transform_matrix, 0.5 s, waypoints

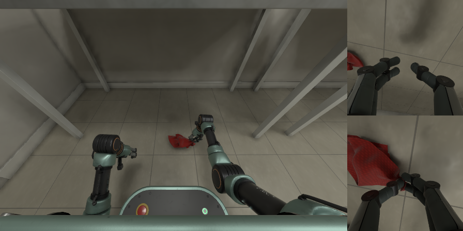R 552 -151 63, -1 14 -99, 18 -97 -14, 0, tips 0 -10 144, 12 1 147, -12 4 146. L 384 247 196, 21 0 -98, -17 98 -4, 20, tips 0 19 146, 12 -18 146, -12 -18 146. Base. Head 0 49. Camera 130 0 819, 66 0 -75, 0 -100 0
right matrix: 0.983 0.181 -0.006 0.552 0.180 -0.973 0.144 -0.151 0.021 -0.143 -0.990 0.063; gripper: 0.000; thumb: 0.000 -0.010 0.144; index: 0.012 0.001 0.147; middle: -0.012 0.004 0.146
left matrix: -0.964 -0.169 0.207 0.384 -0.173 0.985 -0.002 0.247 -0.203 -0.038 -0.978 0.196; gripper: 0.020; thumb: 0.000 0.019 0.146; index: 0.012 -0.018 0.146; middle: -0.012 -0.018 0.146
base: 0.000 0.000 0.000
head: 0.000 0.849

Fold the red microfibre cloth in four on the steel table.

right matrix: 0.947 0.319 0.033 0.546 0.304 -0.925 0.230 -0.157 0.104 -0.208 -0.973 0.116; thumb: 0.000 0.009 0.135; index: 0.012 -0.016 0.138; middle: -0.012 -0.011 0.139
left matrix: -0.964 -0.169 0.207 0.384 -0.173 0.985 -0.003 0.247 -0.203 -0.039 -0.978 0.196; thumb: 0.000 0.019 0.145
